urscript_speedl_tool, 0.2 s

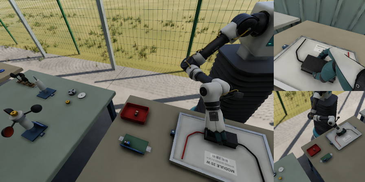R 361 591 297, 42 89 -18, -39 0 -92, 49, tips 16 15 124, 24 80 125, 7 80 125, -10 43 56, -22 42 51. Base. Camera 1442, -5 68 73, 100 7 0

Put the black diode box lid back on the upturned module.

speedl(in_tool([-0.008, -0.005, 0.021, 0.00, 0.00, 0.00]), a=5)
rq_move(163)
set_thumb([0.000, 0.000, 0.000])
set_index([0.000, 0.000, 0.000])
set_middle([0.000, 0.000, 0.000])
set_ring([0.000, 0.000, 0.000])
set_little([0.000, 0.000, 0.000])
set_base([0.000, 0.000, 0.00])
